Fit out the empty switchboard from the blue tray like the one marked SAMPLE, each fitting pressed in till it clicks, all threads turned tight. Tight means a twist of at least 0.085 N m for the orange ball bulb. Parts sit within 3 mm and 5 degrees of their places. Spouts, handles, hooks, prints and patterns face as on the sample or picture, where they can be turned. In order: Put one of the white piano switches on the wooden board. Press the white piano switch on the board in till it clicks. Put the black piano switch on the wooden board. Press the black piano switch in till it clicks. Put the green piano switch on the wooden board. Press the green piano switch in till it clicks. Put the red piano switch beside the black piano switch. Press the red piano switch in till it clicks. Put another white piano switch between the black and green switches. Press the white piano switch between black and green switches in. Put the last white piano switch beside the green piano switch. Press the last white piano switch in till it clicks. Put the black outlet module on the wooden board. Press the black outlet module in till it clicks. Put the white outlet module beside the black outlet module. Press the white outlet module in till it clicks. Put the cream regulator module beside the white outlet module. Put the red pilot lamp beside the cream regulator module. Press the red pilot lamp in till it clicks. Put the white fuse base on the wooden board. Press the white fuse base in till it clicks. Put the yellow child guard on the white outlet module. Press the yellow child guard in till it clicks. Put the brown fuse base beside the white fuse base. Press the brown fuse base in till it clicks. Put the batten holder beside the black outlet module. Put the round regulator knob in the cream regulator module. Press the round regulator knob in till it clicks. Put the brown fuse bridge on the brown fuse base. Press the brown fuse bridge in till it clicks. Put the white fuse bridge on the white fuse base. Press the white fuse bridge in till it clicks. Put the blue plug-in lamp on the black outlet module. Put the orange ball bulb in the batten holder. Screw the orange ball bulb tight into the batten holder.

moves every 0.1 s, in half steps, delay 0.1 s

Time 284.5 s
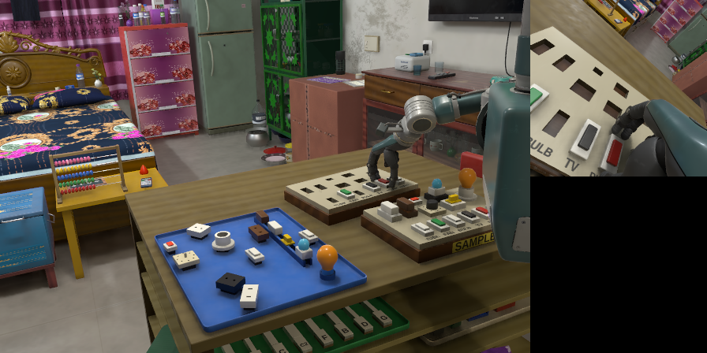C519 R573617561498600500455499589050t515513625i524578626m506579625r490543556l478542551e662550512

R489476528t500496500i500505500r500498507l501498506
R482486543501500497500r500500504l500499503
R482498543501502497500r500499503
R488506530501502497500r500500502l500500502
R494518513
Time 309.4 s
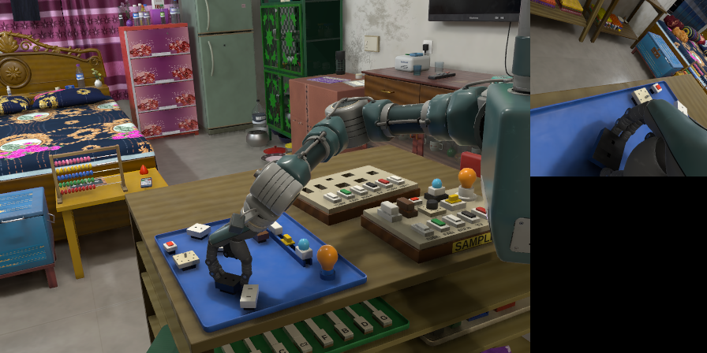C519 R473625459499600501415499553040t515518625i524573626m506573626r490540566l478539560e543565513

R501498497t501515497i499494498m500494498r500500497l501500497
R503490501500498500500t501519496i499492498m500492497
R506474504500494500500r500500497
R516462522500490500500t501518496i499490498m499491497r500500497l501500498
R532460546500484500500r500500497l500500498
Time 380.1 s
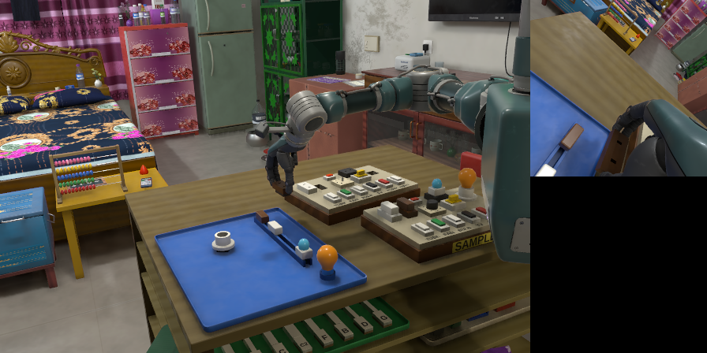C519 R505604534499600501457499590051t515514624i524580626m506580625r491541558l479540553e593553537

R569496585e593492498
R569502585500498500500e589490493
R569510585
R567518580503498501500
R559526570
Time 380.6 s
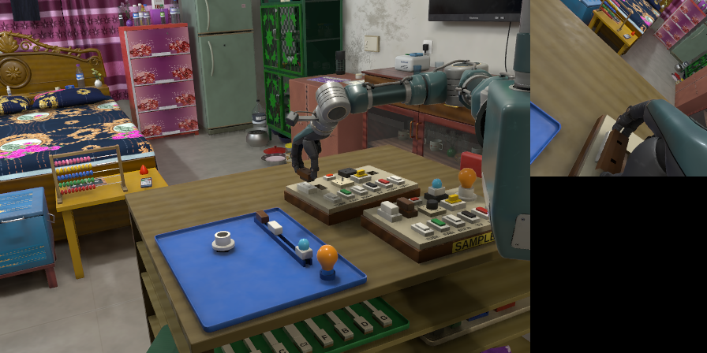C519 R522605556500600501455499589051t515514624i524580626m506580625r490542556l478541551e615552536

R544530552
R529534532500498500500
R514528516
R506516504
R502504499
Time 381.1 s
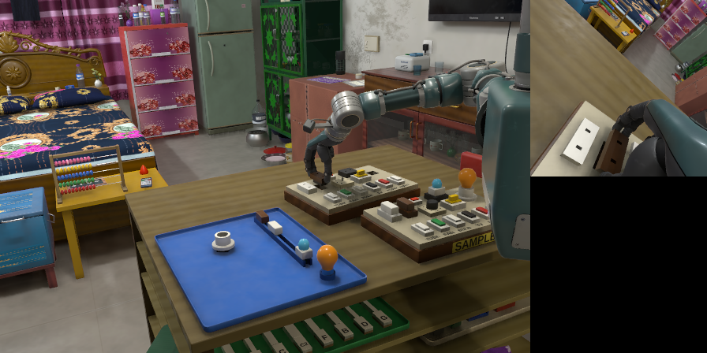C519 R531613566500600502454498589051t515514624i524580626m506580625r490542556l478541551e625551534

hold
hold
hold
R501504497500498500500
R501508497
R503512497
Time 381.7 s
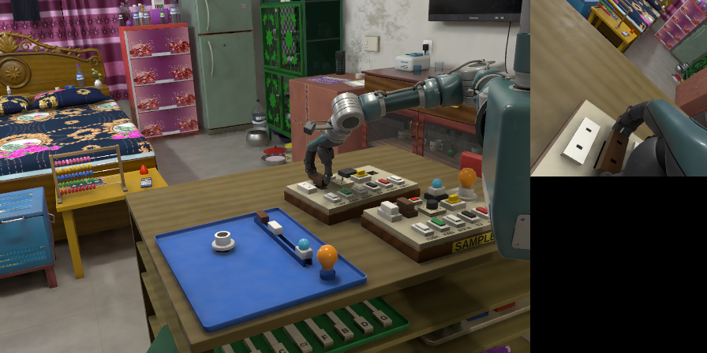C519 R531614566499600502453498588051t515514624i524580626m506580625r490542556l478541551e625552534

R502512495
R501514496
R501514497
hold
R501502497
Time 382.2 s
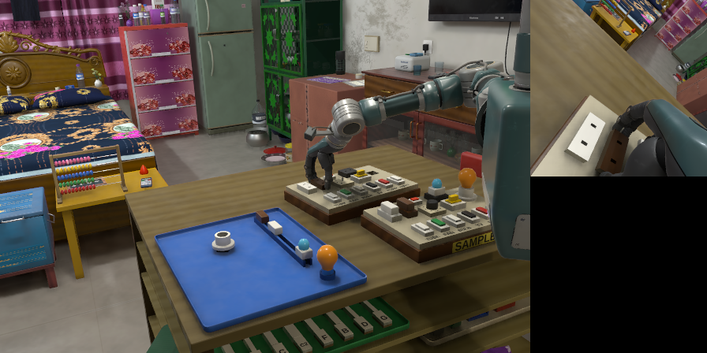C519 R531617566499600502453498588051t515514624i524580626m506580625r490542556l478541551e624552534

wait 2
R501498497t500509499i500495499m500495499r500501500
R501496497t501500500i500500501m500499500r500500499
R501494497t500499500i500501500m500501500r500499500
Rt500499500i500502500m500502500r500499500
Rt500499500i500502500m500503500
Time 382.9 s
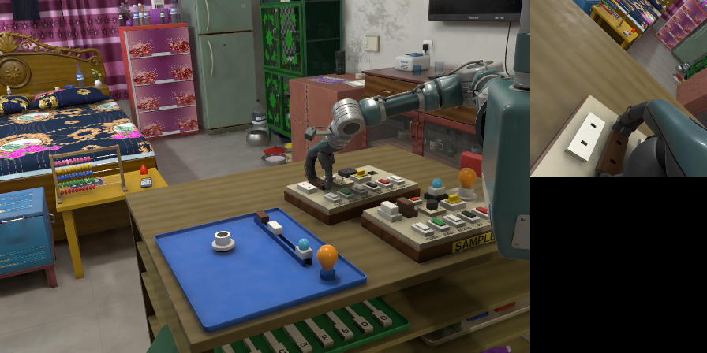C519 R531617566500600502453498588054t515512624i524581626m506581625r490541556l478541551e624552534

R500492500t500498500i500503500m500503500r500501500
R499478503t500492500i500507500m500507500r500499502l500500502
R496466508t500493500r500499506l500499503
R489472528t500495500r500499505l501497504
R480488550l501498505
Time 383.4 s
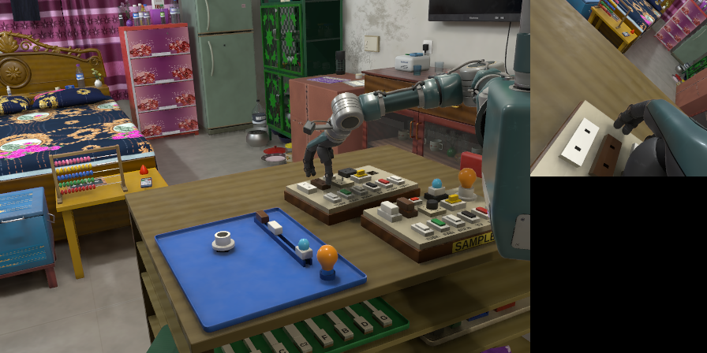C519 R530612567499600502453498588068t515505624i524588626m506588625r490540560l478541553e624552534

R480504550497500499500r500501504l500500503
R486514533r500500504l500500503
R497524514r500500504
R501532504l500500502
R504538499t500502500
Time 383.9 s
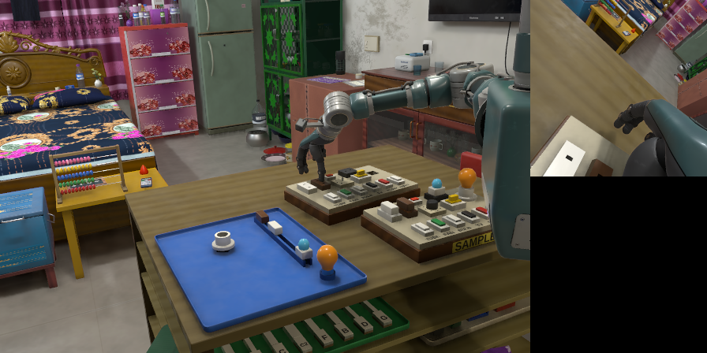C519 R526614576500600500453499588071t515503624i524589626m506589625r490540565l479539558e619552536

R506548498
R508550497t501504501
hold
Rt502504501
Rt503505501
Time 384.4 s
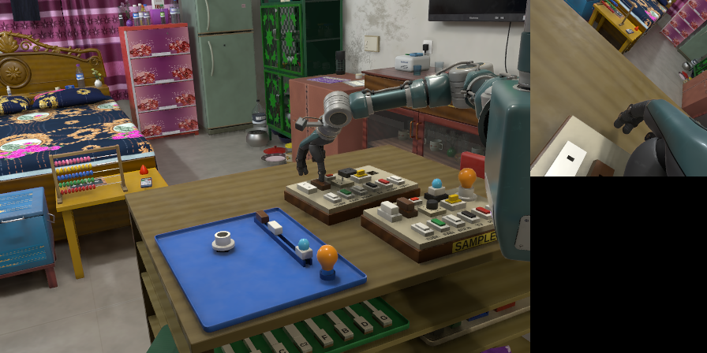C519 R526615576499600497453502588071t514502624i524589626m506589625r490540566l478539559e618553536

hold
R508522497t503506502
R505478496
R493450488511498502500t501508501i500496500m500494500
R476440468510490505500t499509500i500490500m500490500
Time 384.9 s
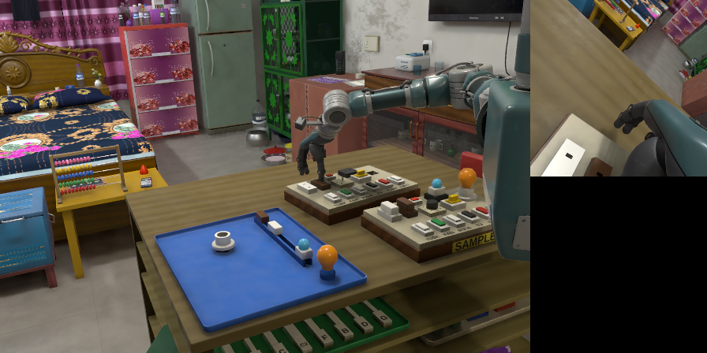C519 R527613577501600497453503588067t516507625i524589626m506589625r490540566l478539559e618553536

R462456442507484502500t499507499m500495500
R447476424503480501500t499501499i500496500m500495500
R435486415501480502500t500497500m500499500e458498509
R431494410500480500500t500507499i499495499m500494499r500500499e450498508
R432494408500482500500t500501500i500498500m500498500r500499500e445500507
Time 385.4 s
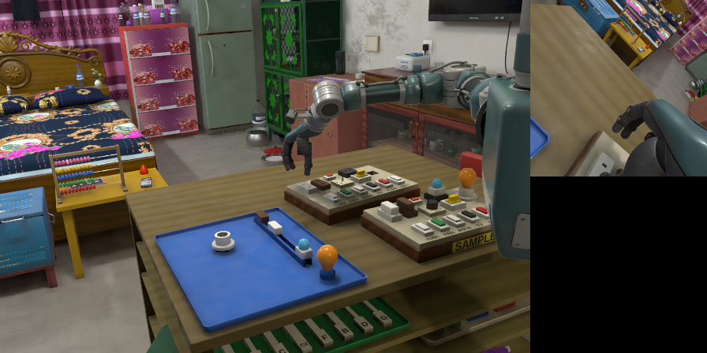C519 R514605561500600501441499581053t515512625i524580626m506580625r490540566l478539559e614552536

R432498408500482500500t500507499i500496499m500496499r500500499l501500500e440504505
R432500408501482502500t500498500i500502500m500501500r500500501e435502502
R430502408501480502500i500501500
R433504409500480500500
R433504409500482500500
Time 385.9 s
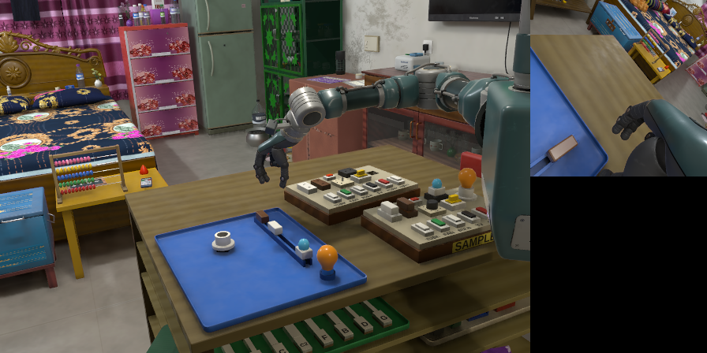C519 R498605540499600501430499571047t515516624i524578625m506578625r490540566l479539559e598552537

R433508409500482500500
R433510409500480500500e422506486
R432512412500480500500e421502482
R433514409501482502500
R437518414499482503500
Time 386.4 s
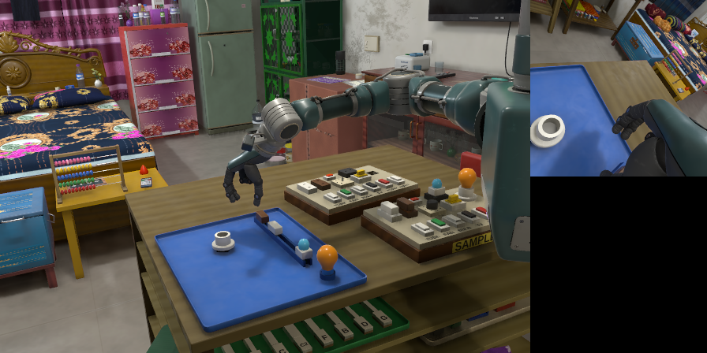C519 R479608516500600501418499557048t515515624i524578625m506578625r490540566l479539559e579554534

R444522422498480501500
R457526439500480500500
R472530457500482500500
R485524478501486502500
R495516491
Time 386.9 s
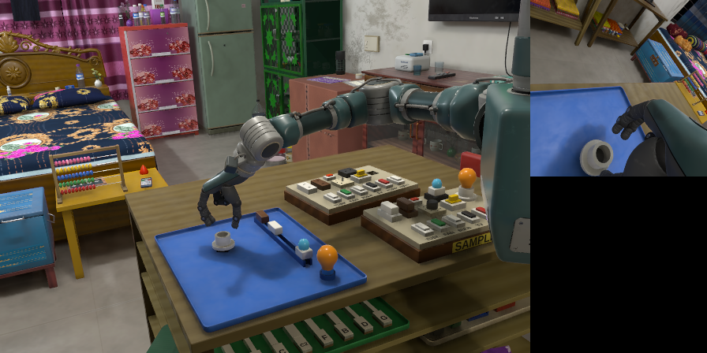C519 R467614501499600501410499543048t515515624i524578625m506578625r490540566l479539559e564557529

hold
R501500497500500500500
hold
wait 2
R504518499
R504534499e499510498
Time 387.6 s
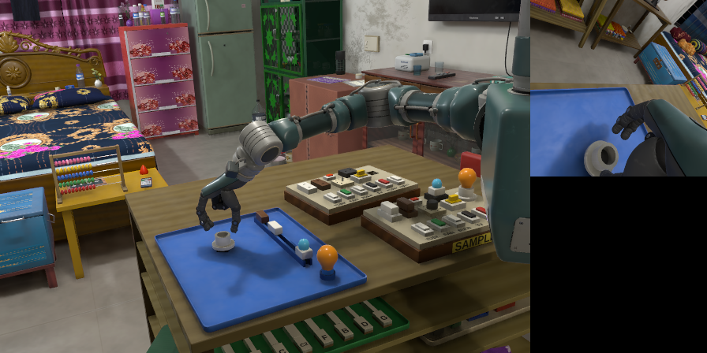C519 R467616500499600501409499541048t515515624i524578625m506578625r490540566l479539559e563559528

R504540499e499508498
R501528497t500503500i500497500m500498500e499508498
R501516497t500505500i500495500m500496500
R501504497i500495500
Rt500504500i500495500m500496500
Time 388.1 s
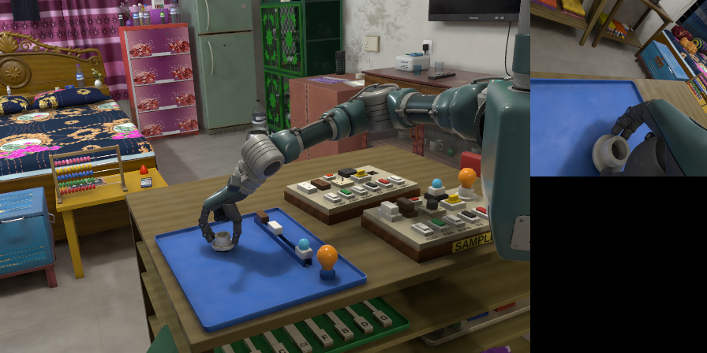C519 R467623501499600501409499541042t515518624i524575625m506576625r490540566l479539559e563561528

R501496497t500504500i500495500m500496500
Ri500495500m500496500
Rt500504500i500495500m500496500
Rt500504500i500495500m500496500
Ri500495500m500496500
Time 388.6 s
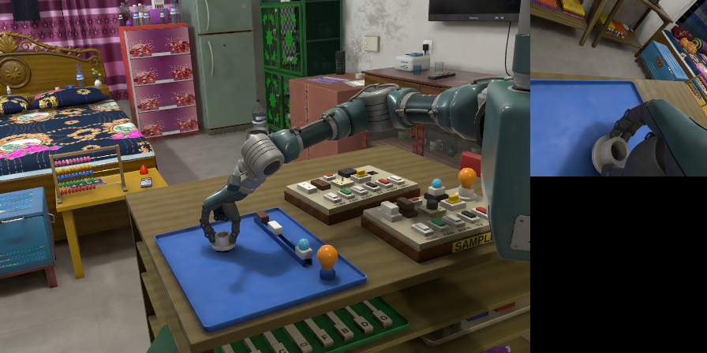C519 R467623500499600501409499541031t515523624i524568625m506570625r490540566l479539559e563561528

Rt500499500i500501500m500496500
Rt500504499i500497499m500499500
R504492499500498500500t501513497i499494498m500497498r500500498l500500499
R507476502500496500500t501518496i499492498m500495498r500500497l500500497
R520458514500494500500t501516496
R541450532500490500500t501515497i499492498m500494498r500500497
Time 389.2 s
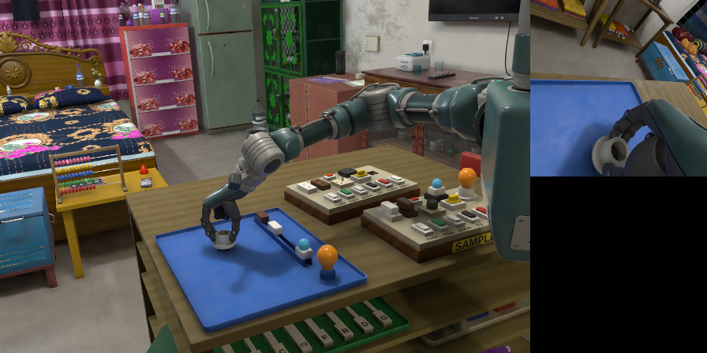C519 R467621501499600501408499540028t515524624i524567625m506568625r490540565l479539558e564560528

R563450551500488500500t501514497i499491498m500493498r500500497l501501498
R578456563500486500500l501501498
R584462567500486500500r500500497l501501498
R585466569500486500500m500494498r500500497l500500498
R585468571500486500500
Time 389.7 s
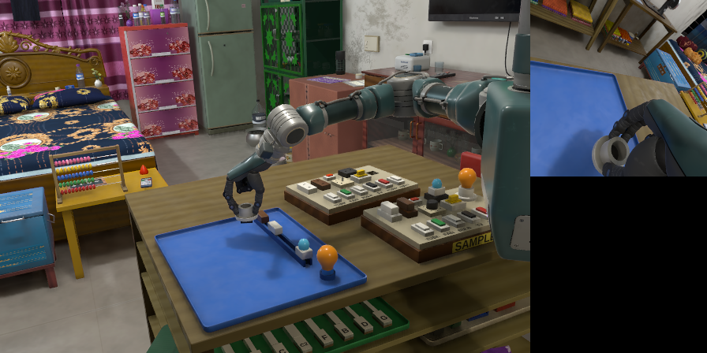C519 R483610514499600501405499530028t515524624i524566625m506568625r490540561l479540555e584555536

R587472570500486500500r500501497l500500498
R589474570500486500500
R587476570500488500500
R588480572500488500500t502515497r499501499l500501499
R588482572500486500500
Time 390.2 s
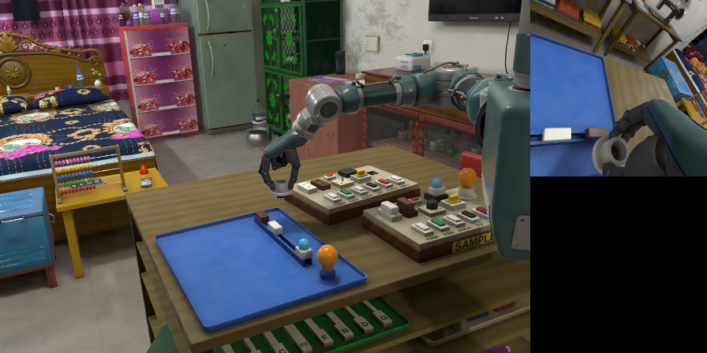C519 R505603532498600501402498519028t515524624i524566625m506568625r491541557l479540552e612552537

R591484574500486500500
R591484574499486498500r500501499l500501499
R591486574501486497500
R588488572502486499500
R590492572500486500500
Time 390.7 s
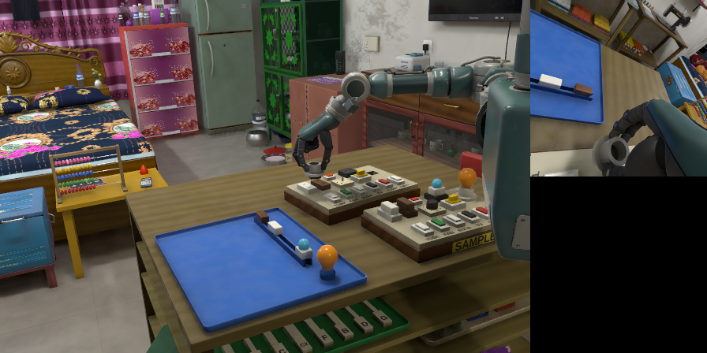C519 R527599551499600500400499507028t515524624i524566626m506568625r490542556l478542551e632550532

R591494574500486500500
R591498574500486500500
R591500574502486499500
R591506574502486499500
R588512572502484499500
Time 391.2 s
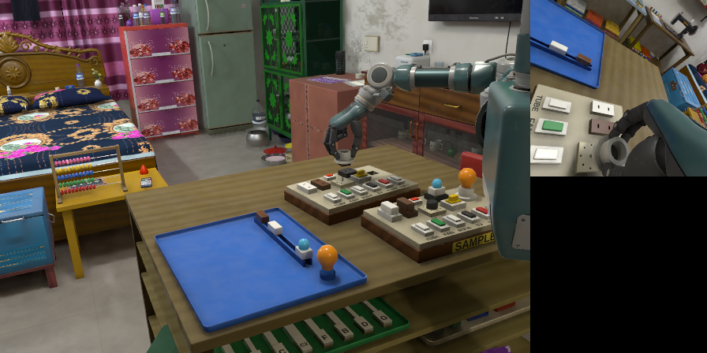C519 R550599570498600500400498496028t515524624i524566626m506568625r490542556l478542551e642549527

R584524567500486500500
R575534560500486500500
R557542545501486497500
R533544526501486497500
R515536512502488499500
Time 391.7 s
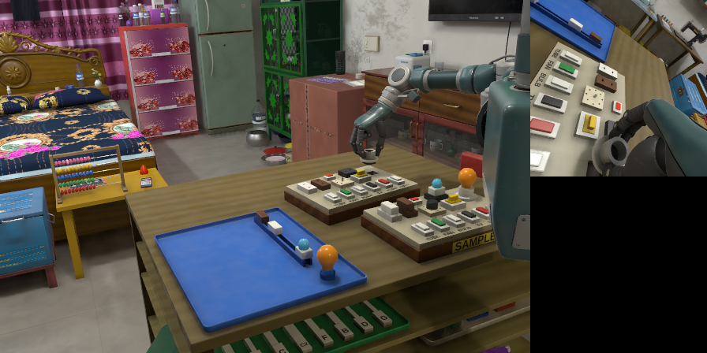C519 R570606586498600500401498483028t515524624i524566626m506568625r490542556l478542551e641550528

R505520502
R501506497500498500500
hold
R501500497
Rt503515496r500501500
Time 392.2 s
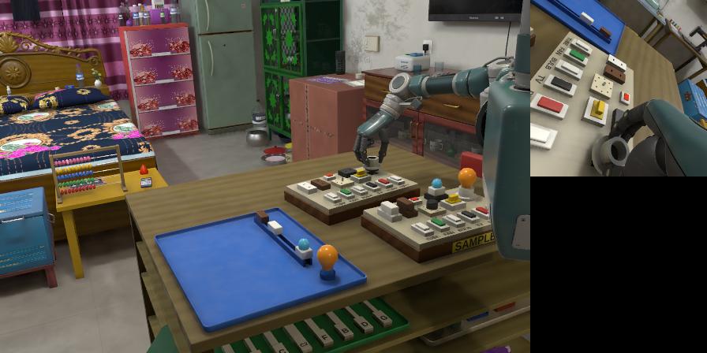C519 R572611588498600500402498478028t515524624i524566626m506568625r490542556l478542551e638550529

hold
hold
R501502496
R501508496
R501512497
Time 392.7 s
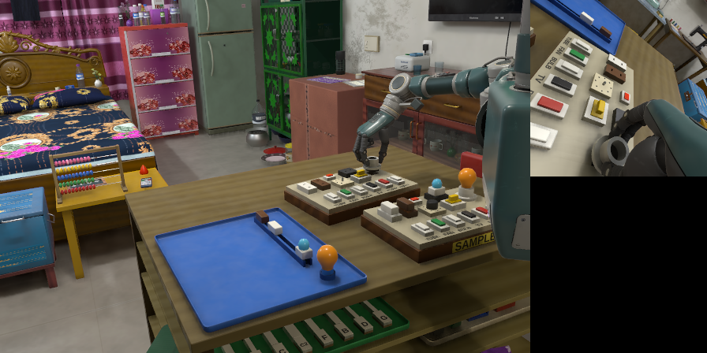C519 R572611588498600500402499478027t517525624i524567626m506568625r490543556l478542551e638550529

R501512497t501516496i498490497m500493498
R501514497
R501514496t501517495
R499510498
Rt501518495
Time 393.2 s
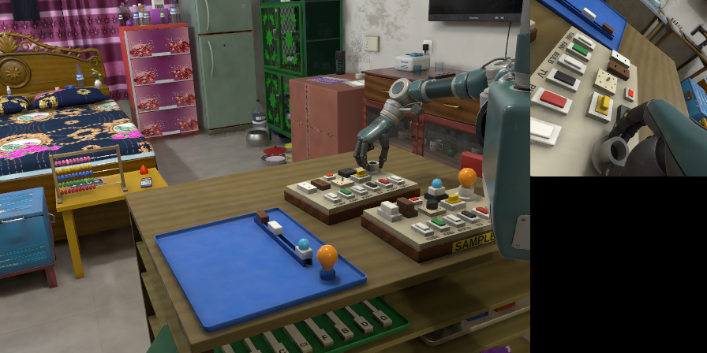C519 R572615588499600500402499478027t516525624i524566625m506568625r490543556l478542551e638550529

R501500497t502520495i498489497m500492497
R501500497499500498500t502521494
Rm500491497
hold
Rt502529490i498484495m499487495
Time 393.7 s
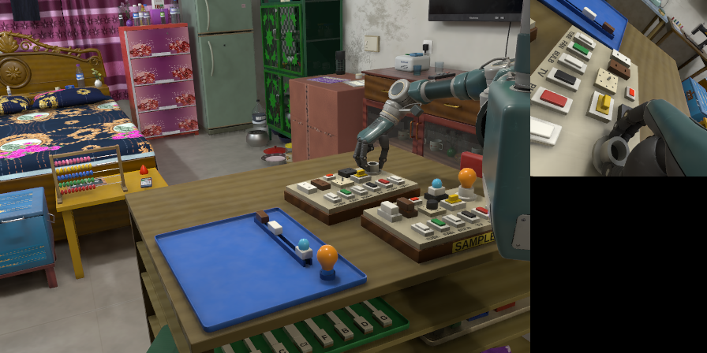C519 R572616588499600500402499478027t516525624i524566625m506567625r490543556l478542551e637550529

R499504496t503534487i497481494m499485494
R501510497t503536486i497480493m499484493
R502518499
R504528501t503534487i497481494m500485494
R507538502t503532488i497482494m500486495
R507544502t502530489i498484495m500487495
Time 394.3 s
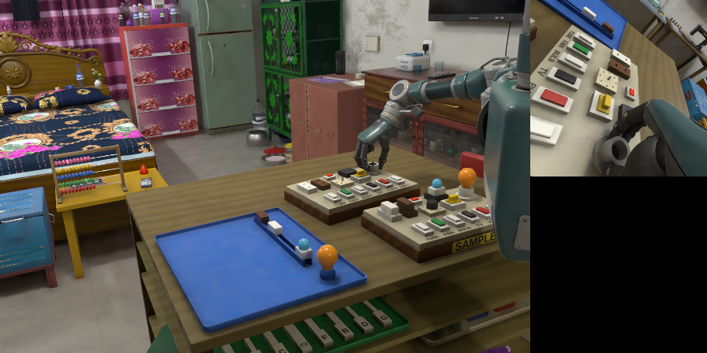C519 R572616588498600500402498478026t516526624i524566625m506567624r490543556l478542551e637550530

Rt502528490
Rt502528491i498485496m500488496
R507544502t502529490i497484495m500487495
Rt502532489i497483495m500486495
R507542502t503535487i497481494m500484494
R502526499t504540483i496478492m499481492
R499508498t503534487i497482494m499485494
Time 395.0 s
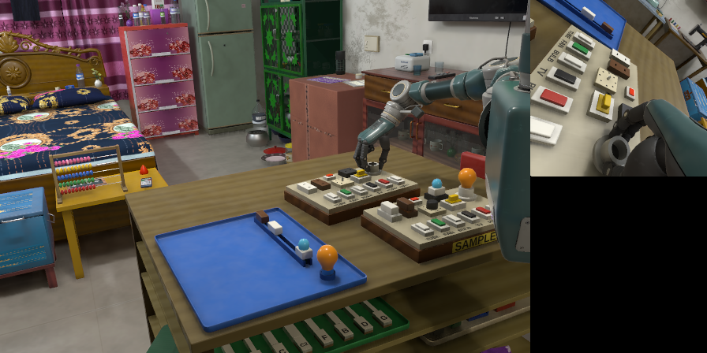C519 R572616588498600500402498479026t516525623i525566625m506567624r490543556l478542551e635551530

R499500496t501513497i499493498m500494498
R499496496t500499500i500501500m501501500
Rt500499500m501502500
R499496496t500499500i500502500m500502500
Rt500499500i500502500m500502500
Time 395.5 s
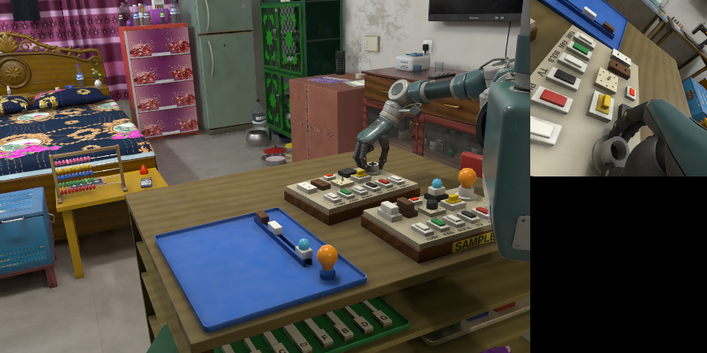C519 R572616588499600500402499478030t516523624i525568625m506569624r490543556l478542551e637550529

R501492496t500496500i500506500m500505500r500500501l500500501
R501480496501498502500t499491500i499510500m500509501r500498504l500498504
R500464494501494502500t499492500r500499503l500499503
R493454475499480503500t499495500r500498506l500499504
R485450452499468503500t499504500i500497500m500497500r500499507l501498506
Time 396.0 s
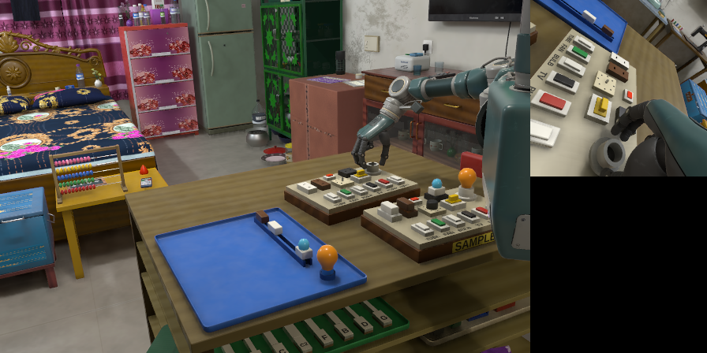C519 R572612588499600500403499476046t516516624i524577625m506577625r490542559l478541554e638550529

R474458429498460505500t500511499i499495500m500495499l501498505
R470470413498460505500t500503500i500499500m500498500l501499504
R467482403496460506500t500504500i500498500m500498500
R466488402496460506500t501515497i499491498m500492498r500500498l500500499
R465494404495460504500t500502500i500498500m500498500r500499500l500500499
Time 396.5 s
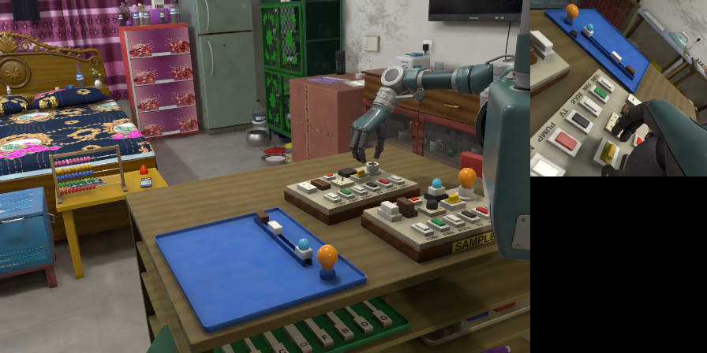C519 R566603571495600498415495447039t515521624i524575625m506575625r490540566l479539560e641549528

R465496404495460504500t500496501m500501501l500500501
R464498402495460504500m500504501r500500501l500500501
R464500402495460504500
R464504402495458504500
R464504402495458504500
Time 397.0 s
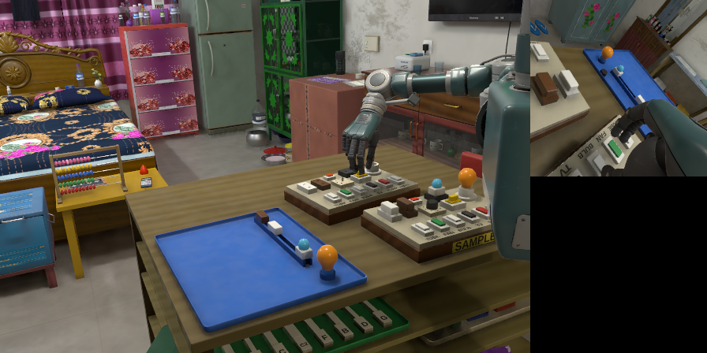C519 R556603547494600493439490422037t515521624i524573625m506573625r490540566l479539560e639549528

R464506402495460504500
R465506404494460502500
R465510404492460503500
R465510404492460503500
R464512402494460502500
